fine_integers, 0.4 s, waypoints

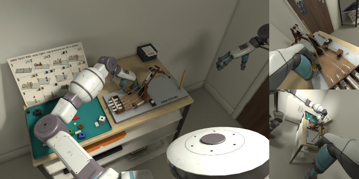R 804 -449 223, 0 1 -100, 9 100 1, 119, tips 21 -14 152, 30 130 154, 6 130 155. L 818 162 60, 0 0 -100, -23 97 0, 17, tips 26 -38 153, 33 -75 153, 9 -76 154. Base. Camera -36 240 1015, 66 -9 -75, -10 -99 4
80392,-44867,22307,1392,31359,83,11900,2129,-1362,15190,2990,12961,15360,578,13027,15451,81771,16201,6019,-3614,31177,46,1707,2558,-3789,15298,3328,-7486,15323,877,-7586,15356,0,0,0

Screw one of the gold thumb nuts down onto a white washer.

80460,-44933,22223,1392,31372,107,11900,2125,-1353,15192,2996,12954,15362,572,13023,15453,82035,15945,6038,803,31421,-67,1756,2577,-3689,15235,3244,-7519,15344,898,-7704,15369,-7,0,-1
